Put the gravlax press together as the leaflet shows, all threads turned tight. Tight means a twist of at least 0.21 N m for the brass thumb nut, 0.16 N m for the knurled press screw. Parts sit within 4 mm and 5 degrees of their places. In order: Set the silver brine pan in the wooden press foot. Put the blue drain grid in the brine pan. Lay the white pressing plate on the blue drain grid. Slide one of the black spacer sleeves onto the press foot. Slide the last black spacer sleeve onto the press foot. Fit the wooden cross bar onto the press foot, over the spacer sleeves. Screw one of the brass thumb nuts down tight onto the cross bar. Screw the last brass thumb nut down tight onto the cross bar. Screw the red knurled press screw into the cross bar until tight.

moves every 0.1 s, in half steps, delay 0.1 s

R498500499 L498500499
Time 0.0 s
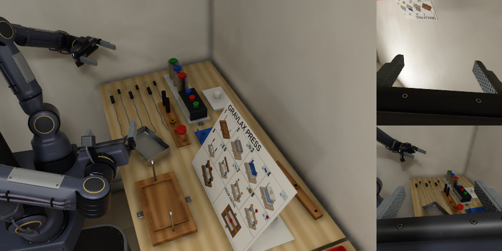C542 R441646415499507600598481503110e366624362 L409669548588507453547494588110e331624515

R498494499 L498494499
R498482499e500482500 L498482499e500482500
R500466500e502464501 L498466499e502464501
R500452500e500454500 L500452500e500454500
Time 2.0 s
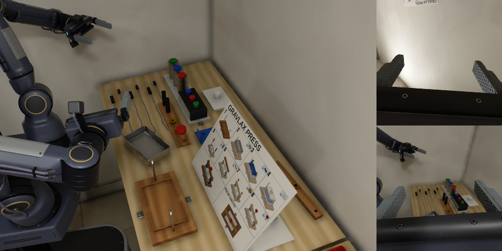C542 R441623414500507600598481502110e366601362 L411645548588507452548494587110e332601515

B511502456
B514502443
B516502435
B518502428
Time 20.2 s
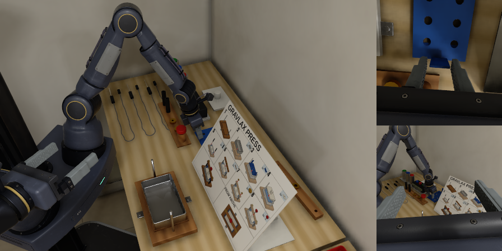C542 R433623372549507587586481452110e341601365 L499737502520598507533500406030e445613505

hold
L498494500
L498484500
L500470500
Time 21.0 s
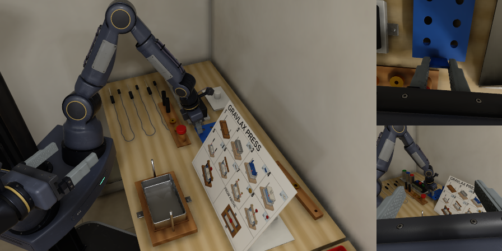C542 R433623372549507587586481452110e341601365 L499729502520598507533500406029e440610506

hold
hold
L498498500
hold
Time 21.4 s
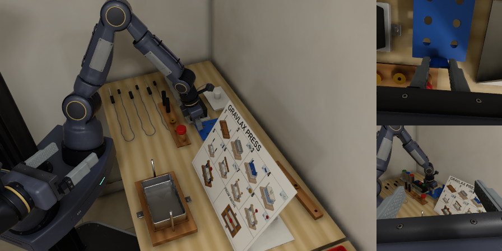C542 R433623372549507587586481452110e342601364 L499726502520598507533500406029e437609506

L496486502
L498468502502502498500
L498444502504504496500
L496422504503506494500
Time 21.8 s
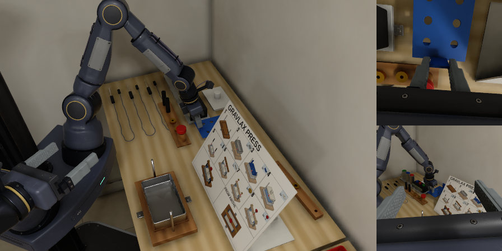C542 R433623372549507587586481452110e341601364 L499721502520598508532501405029e435607507

L495408507503508494500
L492396505503508494500
L490390501502510496500
L488388497502514496500
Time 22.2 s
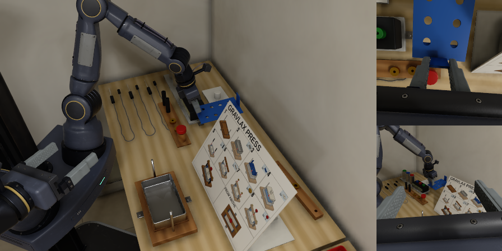C542 R433623372549507587586481453110e341601365 L498701503525596509527502404029e421602509

L485390492502516496500
L482390484500520496500
L479396474498524498500
L476398462496530500500
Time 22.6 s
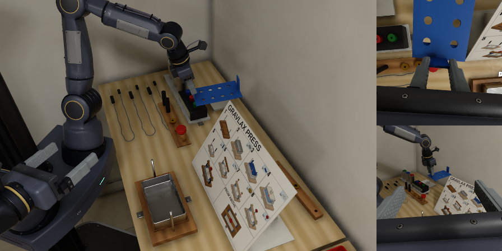C542 R433623372549507587586481452110e342601364 L495678500528596505514501401029e406600511

L470412449494534501500
L470434443492534501500
L469454437492536501500
L468474433494538503500
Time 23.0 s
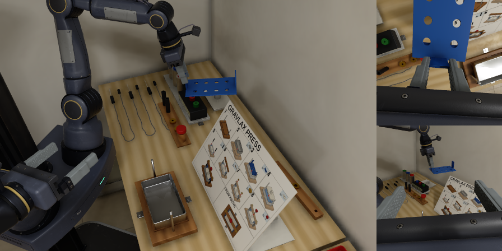C542 R433623372549507587586481452110e342601364 L489662491528596495492497400029e398600514

L466490431494538501500
L464506430494538501500
L464518432494536501500
L462530430494538501500
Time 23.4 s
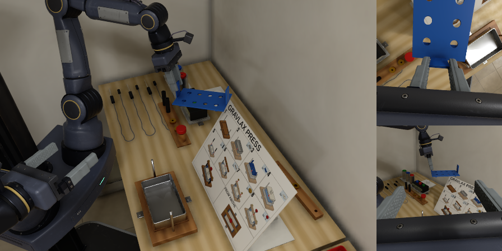C542 R433623372549507587586481452110e342601364 L481660474523596483462493408029e396601515

L462540430494538501500
L462550432496538498500
L463560436498538498500
L461570440500538498500
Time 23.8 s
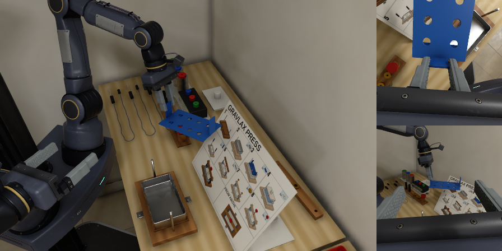C542 R433623372549507587586481452110e342601365 L474670459517595474438490422029e398601515

L462580444502536496500
L460588448504536496500
L463592456506536495500
L468592465506532497500
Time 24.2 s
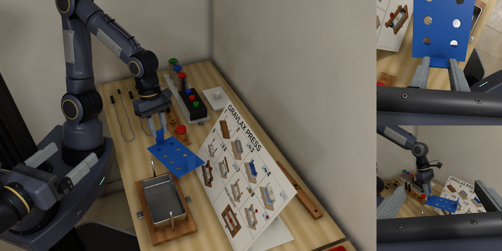C542 R433623372550507587586481452110e342601365 L466688447512596473419494442029e405600512

L471592473508528497500
L476584483508524497500
L481576488508522497500
L489562495506516497500
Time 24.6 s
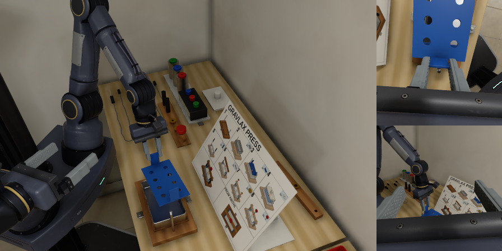C542 R433623372550507587586481452110e341601365 L460707442508597477409498460029e418600505

L492550499504512500500
L496534500502506500500
L496520502502504498500
L498510502
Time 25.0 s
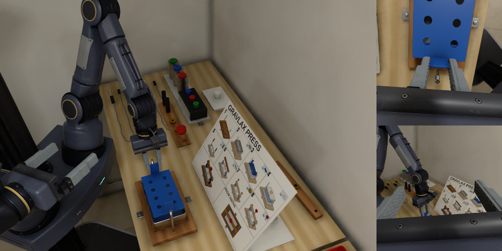C542 R433623372550507587586481452110e341601364 L459717441507598479406500467029e427602499

L498504502
L500502502500500500500
hold
L498500500
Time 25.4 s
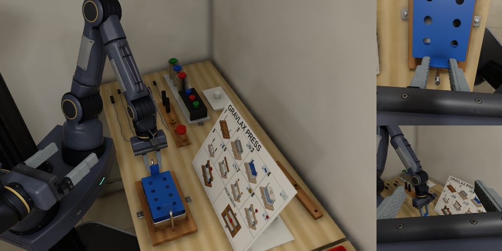C542 R433623372549507587586481452110e342601365 L459718441507598480405500468029e429602498

hold
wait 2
L498500502
L498504502
L498508502
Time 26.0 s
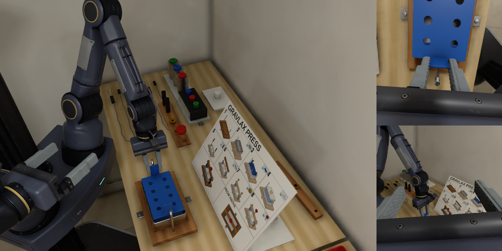C542 R433623372549507587586481452110e342601364 L459719441507598480405500468029e429602497

L498510500
L498510500
L498510500
L498510502
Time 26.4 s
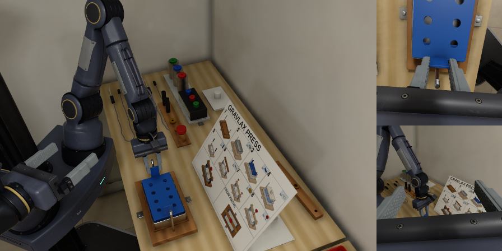C542 R433623372549507587586481452110e342601365 L459721441507598480405500468029e431603496

L498510502
L498508502
L498508500
L498510500
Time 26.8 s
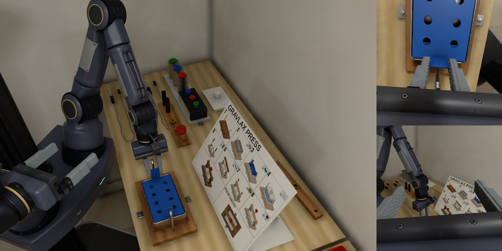C542 R433623372550507587586481452110e342601365 L459723441507598480405500468029e433604495

L498510502
L498510502
L498510502
L498510500
